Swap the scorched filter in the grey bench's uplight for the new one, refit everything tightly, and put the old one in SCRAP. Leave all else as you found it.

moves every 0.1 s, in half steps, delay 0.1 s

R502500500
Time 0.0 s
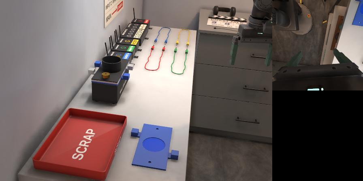C529 R600605494500600500400500498110e680551448

B503502503
B510507511
B520514521
R499500504 B529522532
B537528541
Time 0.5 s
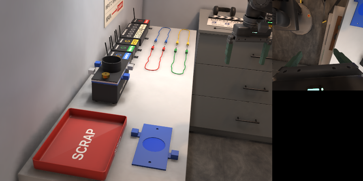C529 R594605496500600500400500493110e677551452

B543533548
B548536552
B550539556
B551540557
B550539556
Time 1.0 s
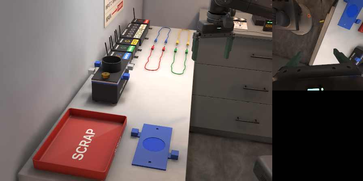C529 R565605503500600500403500474110e656551475

B547536552
B542532547
B535527540
B527521531
B519514521
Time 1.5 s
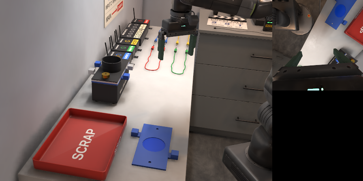C529 R537605505500600500410500457110e631551493

B509506510
hold
hold
hold
hold
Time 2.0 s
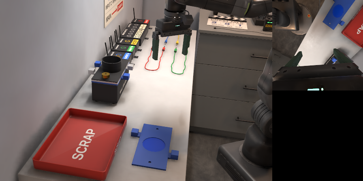C529 R534605504500600500411500455110e626551496

hold
hold
R491498502500502500460
R474498505500506500460
R449504509500530500460
R426512513500556500500
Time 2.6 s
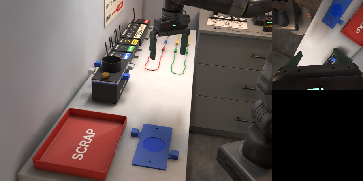C529 R531605504500600500410500457110e623551496

R409520515500574500460
R400524517500584502460
R400526517500588502475
R401528515500588500500
R401528515502588500500
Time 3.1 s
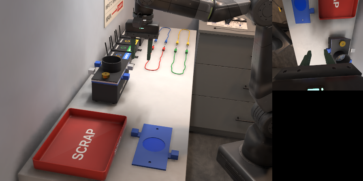C529 R506610508500600500403500524044e598557496

R401528515502588502500
R409526515500584502500
R421524514500576502500
R443518510502550502500
R466508505502524500500
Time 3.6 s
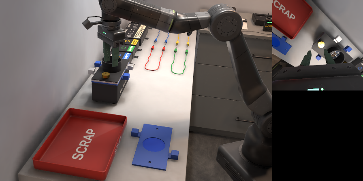C529 R480618512500600500449500586044e571571497

R485502503500508500500
hold
hold
hold
hold
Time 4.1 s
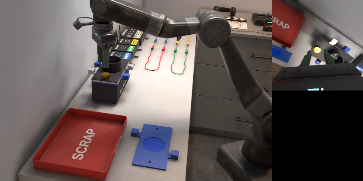C529 R475619513501600500458500591044e565576497

R502498498
R504496499
hold
R504498499
hold
hold
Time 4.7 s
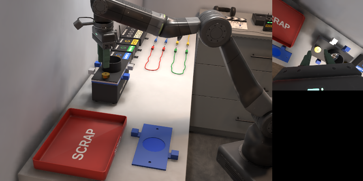C529 R476619513500600500458500591044e566575497

R507510504
R513524505
R513542505
R510554502
R504548501
R502530500
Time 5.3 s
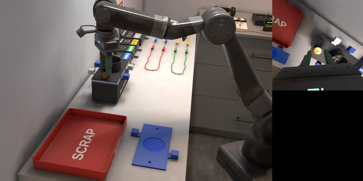C529 R478627514501600500458500591044e569573497

R502514500
hold
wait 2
R502498498500500500460
R502498498500500500460
R502498500500500502460
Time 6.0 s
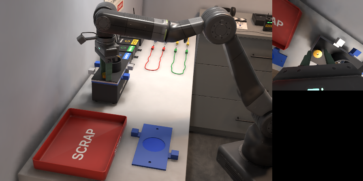C529 R478632514501600500458500591044e569573497

hold
R502498500500500500470
hold
hold
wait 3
R502498498500454500500
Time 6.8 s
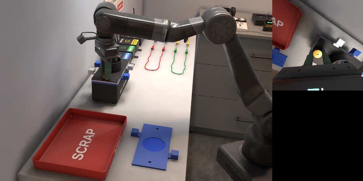C529 R478632514500600500458500591029e569573497

R502496500500408500500
R502496500500390500500
R502496500500390500500
R502496500500390500500
R502494500500388500500
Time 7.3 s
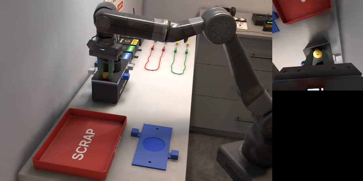C529 R478632514500600500404500528029e569573497

R502494500500388500500
R502494500500390500500
R502494500500390500500
R502494500500388500500
R502494500500388500500
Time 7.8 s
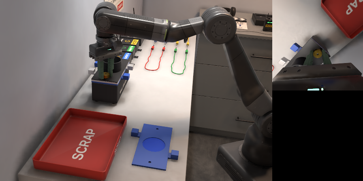C529 R477632514500600500427500431029e569573497

R502494500500388500500
R502494500500388500500
R502494498500390500500
R502494498500390500500
R502494498500388500500
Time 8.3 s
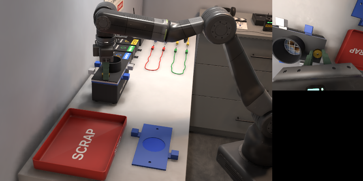C529 R477632514500600500523500403029e569573497

R502494498500388500500
R502494500500390500500
R502494500500390500500
R502494500500388500500
R502494500500388500500
